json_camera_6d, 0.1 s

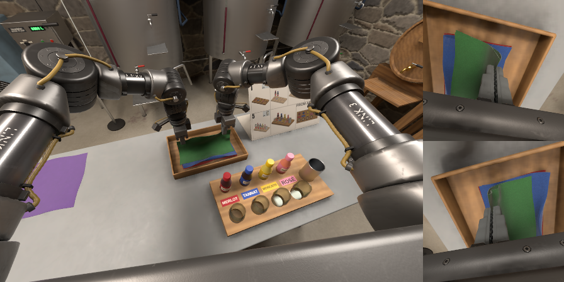R 59 -46 736, 0 63 77, 30 74 -60, 2. L -129 0 698, 0 63 77, -30 -74 61, 2. Base. Camera 618, 0 -63 -77
{"right": {"position": [0.059, -0.046, 0.736], "rotation": [0.954, -0.233, 0.191, 0.301, 0.738, -0.604], "gripper": 0.002}, "left": {"position": [-0.129, 0.000, 0.698], "rotation": [-0.954, 0.232, -0.190, -0.300, -0.737, 0.606], "gripper": 0.002}, "base": [0.000, 0.000, 0.000]}

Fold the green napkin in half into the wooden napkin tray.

{"right": {"position": [0.056, -0.046, 0.751], "rotation": [0.954, -0.233, 0.189, 0.300, 0.739, -0.603], "gripper": 0.000}, "left": {"position": [-0.132, 0.001, 0.714], "rotation": [-0.954, 0.232, -0.190, -0.300, -0.739, 0.604], "gripper": 0.001}, "base": [0.000, 0.000, 0.000]}
